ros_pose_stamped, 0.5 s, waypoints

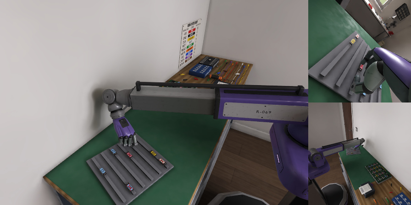R 731 170 39, 6 13 -99, -90 44 0, 18, tips 17 22 104, 17 74 105, 7 36 87, -9 31 78, -18 32 70. Base. Camera 413 661 654, 30 -78 -55, -93 -37 2
pose: {position: {x: 0.7314, y: 0.1697, z: 0.0389}, orientation: {x: -0.529, y: 0.845, z: 0.040, w: 0.063}}
gripper: {position: 0.0180}
thumb: {thumb_x: 0.0172, thumb_y: 0.0220, thumb_z: 0.1044}
index: {index_x: 0.0173, index_y: 0.0737, index_z: 0.1047}
middle: {middle_x: 0.0065, middle_y: 0.0362, middle_z: 0.0868}
ring: {ring_x: -0.0086, ring_y: 0.0314, ring_z: 0.0784}
little: {little_x: -0.0180, little_y: 0.0321, little_z: 0.0700}
base: {forward: 0.0000, left: 0.0000, turn_left: 0.000}

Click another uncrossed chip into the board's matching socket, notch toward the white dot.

pose: {position: {x: 0.7312, y: 0.1704, z: 0.0390}, orientation: {x: -0.529, y: 0.845, z: 0.040, w: 0.063}}
thumb: {thumb_x: 0.0171, thumb_y: 0.0216, thumb_z: 0.1043}
index: {index_x: 0.0172, index_y: 0.0737, index_z: 0.1046}
middle: {middle_x: 0.0057, middle_y: 0.0361, middle_z: 0.0863}
ring: {ring_x: -0.0085, ring_y: 0.0316, ring_z: 0.0772}
little: {little_x: -0.0179, little_y: 0.0322, little_z: 0.0706}
base: {forward: 0.0238, left: 0.1167, turn_left: 0.000}
